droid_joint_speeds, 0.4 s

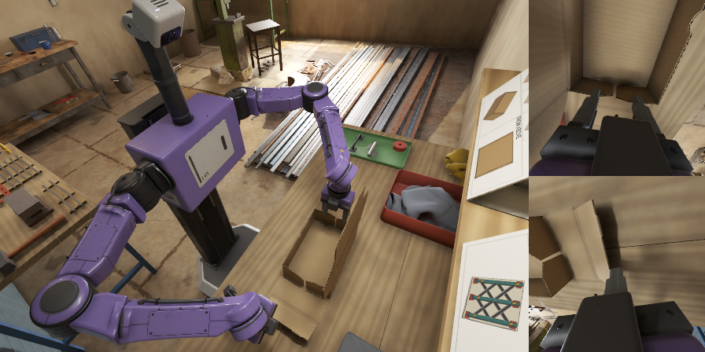R joints 101 68 63 105 -56 -77 54, 475 -295 57, 0 23 -97, -2 -97 -23, 0. L joints 93 31 77 91 -59 -94 -5, 521 100 80, -1 0 -100, -100 3 1, 60. Torso joints 709. Base. Camera 650 -417 815, -44 56 -71, 85 51 -13

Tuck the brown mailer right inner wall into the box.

[-0.09, -0.09, 0.01, 0.01, 0.12, 0.31, -0.15, 1.00, 0.00, 0.00, 0.00, 0.00, 0.00, 0.00, 0.01, 0.36, 0.000, 0.000, 0.000, 0.002]
